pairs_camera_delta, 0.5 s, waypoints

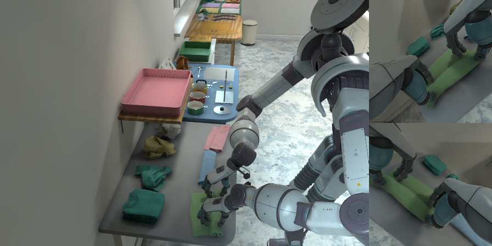R 150 336 1493, 1 83 56, -100 2 0, 33, tips 21 31 153, 30 85 154, 6 85 154. L 127 427 1361, 1 83 55, 94 17 -28, 32, tips 21 -31 153, 30 -84 154, 6 -84 155. Base. Camera 1892, -1 -83 -56

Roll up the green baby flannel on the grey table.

R: position x=-27 y=-23 z=-11 grip=-1 thumb thumb_x=+0 thumb_y=+0 thumb_z=+0 index index_x=+0 index_y=+0 index_z=+0 middle middle_x=+0 middle_y=+0 middle_z=+0 | L: position x=-27 y=-24 z=-10 grip=-1 thumb thumb_x=+0 thumb_y=+0 thumb_z=+0 index index_x=+0 index_y=+0 index_z=+1 middle middle_x=+0 middle_y=-1 middle_z=+0 | base forward=+0 left=+0 turn_left=+0.0
